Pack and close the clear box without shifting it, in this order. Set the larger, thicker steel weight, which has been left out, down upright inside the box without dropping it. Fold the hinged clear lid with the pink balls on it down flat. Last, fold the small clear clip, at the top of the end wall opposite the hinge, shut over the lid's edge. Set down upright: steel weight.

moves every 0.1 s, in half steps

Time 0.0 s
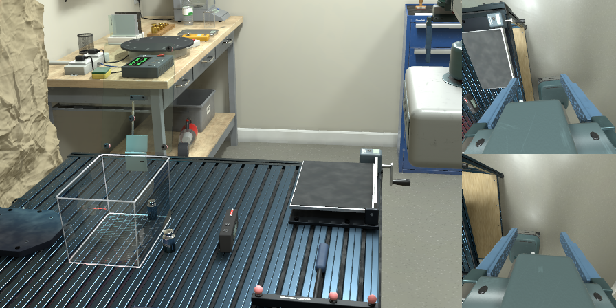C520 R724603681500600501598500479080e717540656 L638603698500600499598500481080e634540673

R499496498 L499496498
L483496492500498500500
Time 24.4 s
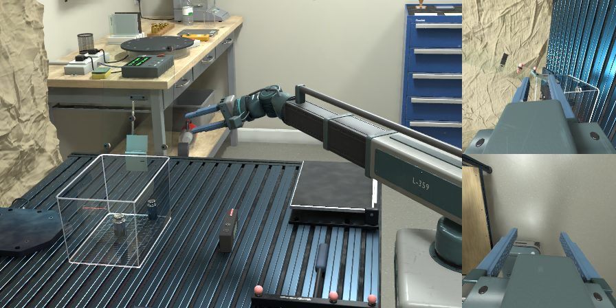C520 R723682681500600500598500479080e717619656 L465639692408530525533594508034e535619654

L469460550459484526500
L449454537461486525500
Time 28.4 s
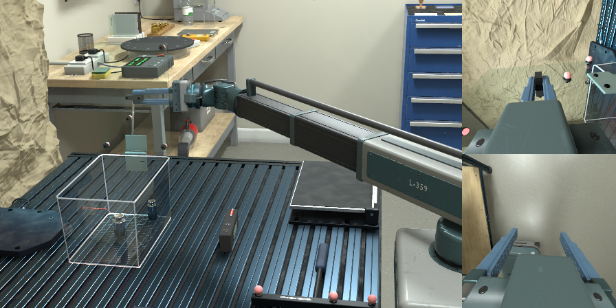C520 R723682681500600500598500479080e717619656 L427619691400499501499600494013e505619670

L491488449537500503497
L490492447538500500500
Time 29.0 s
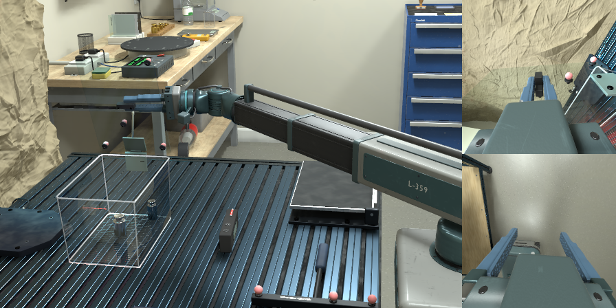C520 R723682681500600501598500479080e717619656 L424620675400500502501594535015e502619654

L491510453537500494500
L492514455536500492500
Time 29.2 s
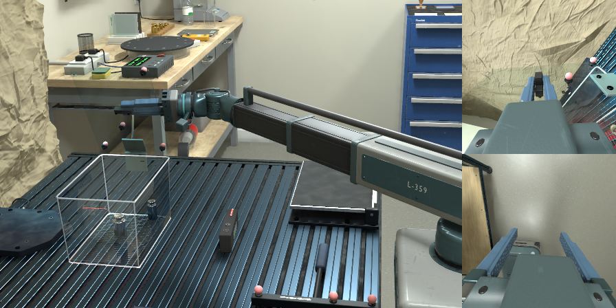C520 R723682681500600500598500479080e717619656 L423621670400503503504588548015e502619649

L492516455535500490500
L491520458536502487500
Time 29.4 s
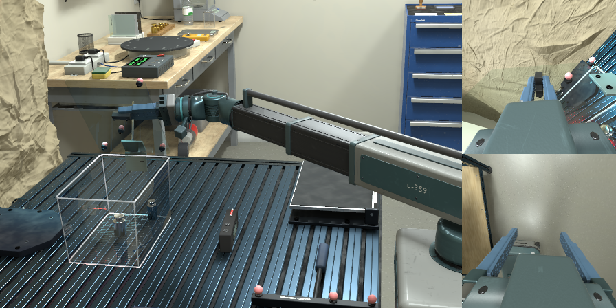C520 R723682681500600500598500479080e717619656 L422624666400506504507580559014e501619644

L492522460535502486500
L494524463533498485506
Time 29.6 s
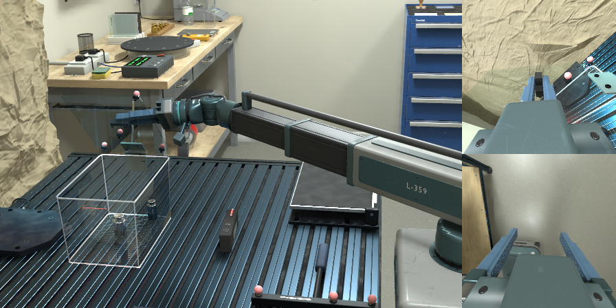C520 R723682681500600500598500479080e718619656 L421627661401511506513571569013e501619638

L494524465533494485500
L494528465533492482500
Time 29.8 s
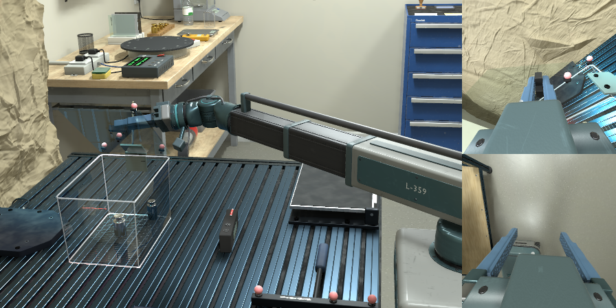C520 R723682681500600500598500479080e718619656 L421630658401516506515562577013e500619636

L494534465533492480500
L498534468532492478500
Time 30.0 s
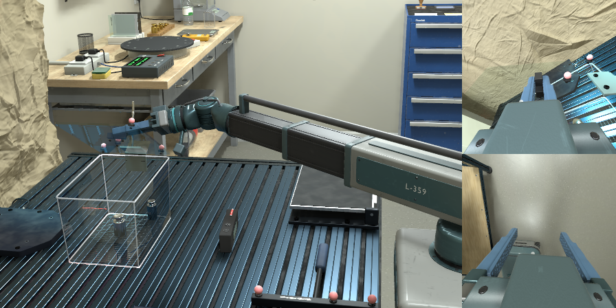C520 R723682681500600500598500479080e718619656 L420634655403522505516551585013e499619633

L497534470532494478500
L498536472531494476500
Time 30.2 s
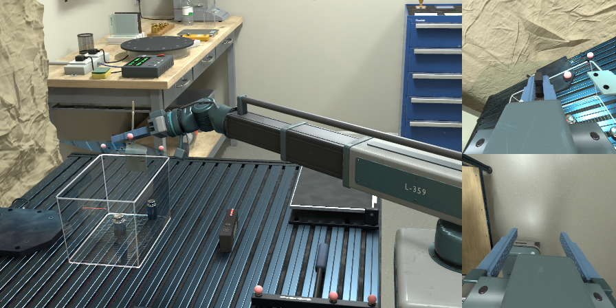C520 R723682681500600500598500479080e717619656 L419638652404529506518540590014e497619630

L500536476528494476500
L502534481526494476500
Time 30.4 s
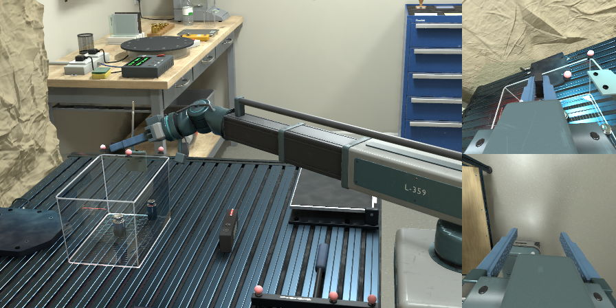C520 R723682681500600500598500479080e718619656 L419642650407536508518528594013e496619627

L502530486523496478500
L501526488520498482500
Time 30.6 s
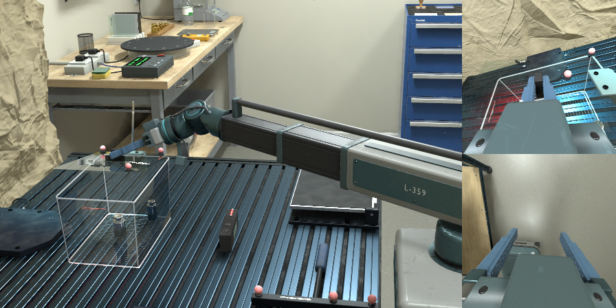C520 R723682681500600500598500479080e718619656 L419646648410542509519519596013e494619625

L502518490516498483500
L501516493512498488500
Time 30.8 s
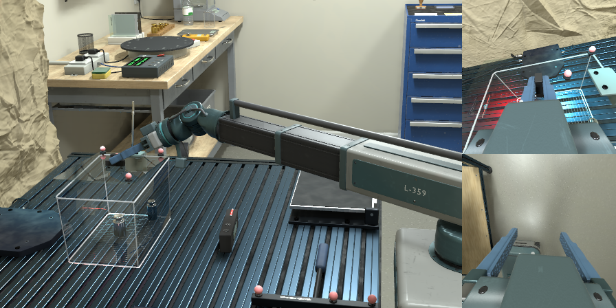C520 R723682681500600500598500479080e718619656 L419649648412546511519512598013e493619623

L502510495510500489500
L502506495509500491500
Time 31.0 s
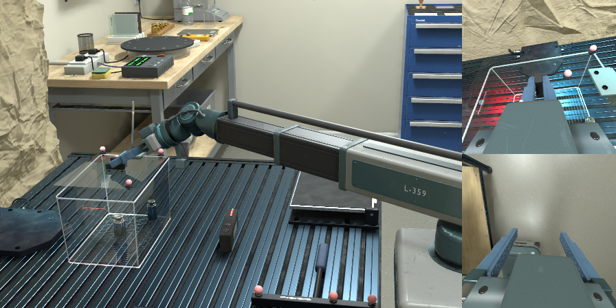C520 R723682681500600500598500479080e718619656 L419651647414549513518507598013e492619622

L503504496506500493500
L503502496504500494500
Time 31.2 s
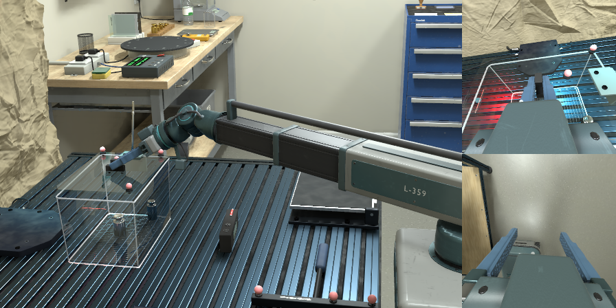C520 R723682681500600500598500479080e718619656 L419652647415551513518505598013e491619622

L503500496505502496500
L503500496505502496500
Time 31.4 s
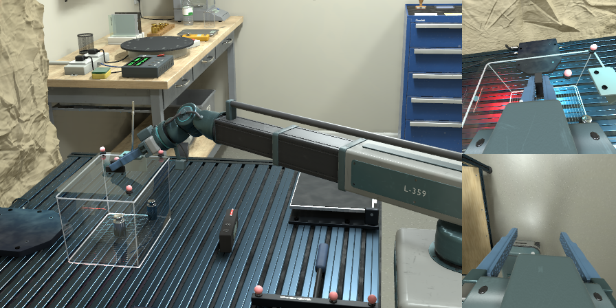C520 R723682681500600500598500479080e718619656 L419652647416552514519503598013e491619621

L503500496504500494500
L503500496
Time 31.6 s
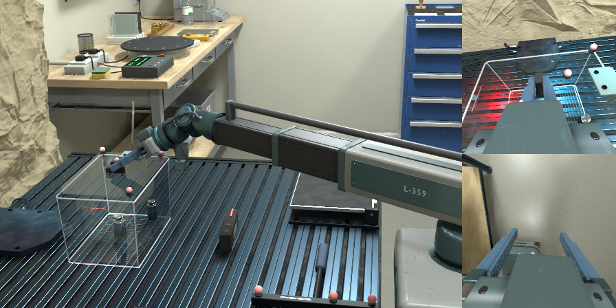C520 R723682681500600500598500479080e718619656 L419653647416553515518501598013e491619621

L503500496503500496500
L503500496503502496500
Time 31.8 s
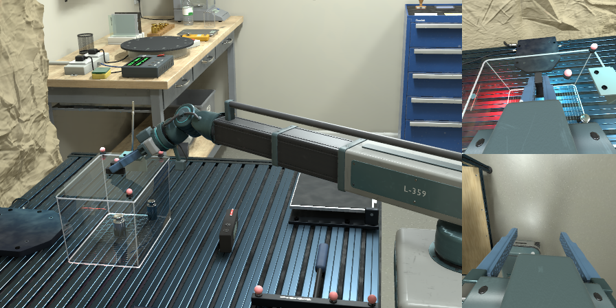C520 R723682681500600500598500479080e718619656 L419653647417554515518500598013e490619621

hold
hold
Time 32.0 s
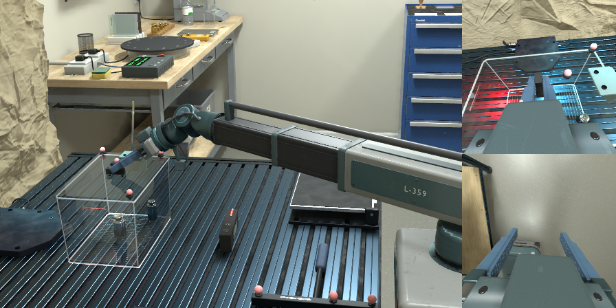C520 R723682681500600500598500479080e718619656 L419653647417554516519500598013e490619620

L501494497500500500500
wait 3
L501494497500500500521
L501496497
hold
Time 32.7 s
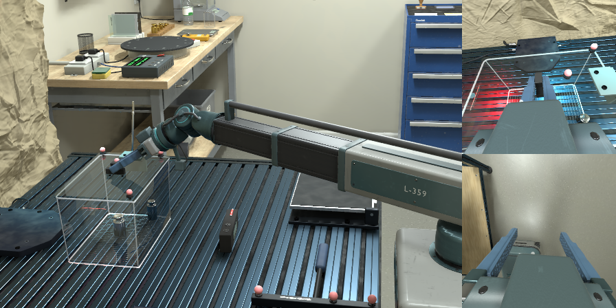C520 R723682681500600500598500479080e717619656 L419653647417554515518500598013e490619621

hold
hold
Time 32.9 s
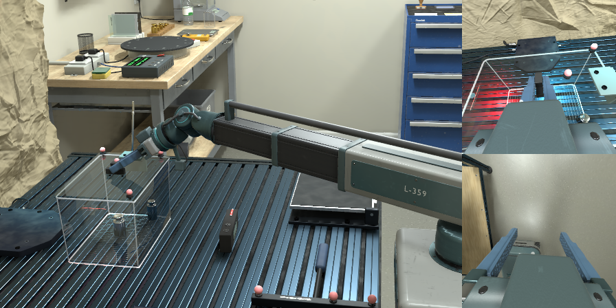C520 R723682681500600500598500479080e717619656 L419654647417554515518500598020e490619621

hold
hold
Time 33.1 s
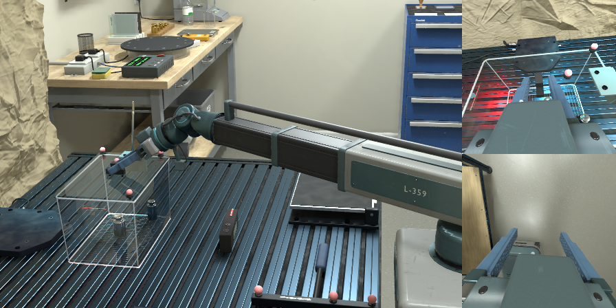C520 R723682681500600500598500479080e717619656 L419654647417554515518500598034e490619621

L516490497502504504500
L536480492502506508496
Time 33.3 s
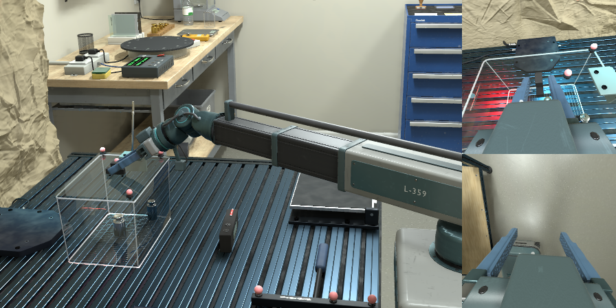C520 R723682681500600500598500479080e717619656 L420653647417553516519500598034e491619620

L550470480504510514500
L554464470505516515500
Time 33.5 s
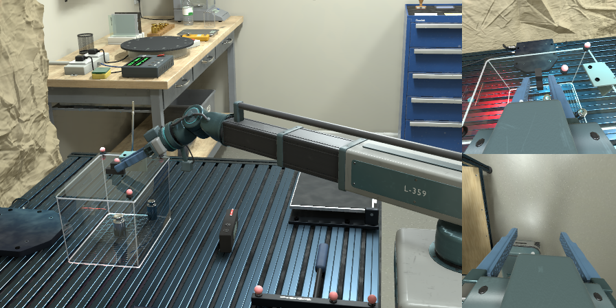C520 R723682681500600500598500479080e717619656 L425651645415549520523500597034e497619616

L537468456504524514500
L510478442504532509497
